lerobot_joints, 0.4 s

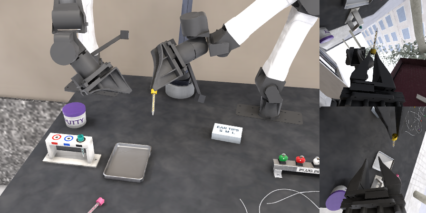R joints 19 -8 120 52 54 63, 270 -89 144, 2 63 -78, 63 60 50, 30. L joints 75 -15 148 -32 129 -33, 274 -5 163, 81 -57 -15, 52 58 63, 14. Camera 1012 219 599, -81 -23 -54, -28 96 0
{"right_j1.pos": 18.8, "right_j2.pos": -7.7, "right_j3.pos": 119.6, "right_j4.pos": 52.2, "right_j5.pos": 54.2, "right_j6.pos": 63.4, "right_grip.pos": 40, "left_j1.pos": 74.6, "left_j2.pos": -15.4, "left_j3.pos": 148.4, "left_j4.pos": -31.9, "left_j5.pos": 129.0, "left_j6.pos": -32.5, "left_grip.pos": 18}

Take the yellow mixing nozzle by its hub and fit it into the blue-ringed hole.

{"right_j1.pos": 12.3, "right_j2.pos": -32.9, "right_j3.pos": 137.5, "right_j4.pos": 54.0, "right_j5.pos": 65.3, "right_j6.pos": 73.8, "right_grip.pos": 40, "left_j1.pos": 68.8, "left_j2.pos": -7.5, "left_j3.pos": 132.5, "left_j4.pos": -16.4, "left_j5.pos": 119.5, "left_j6.pos": -23.9, "left_grip.pos": 5}
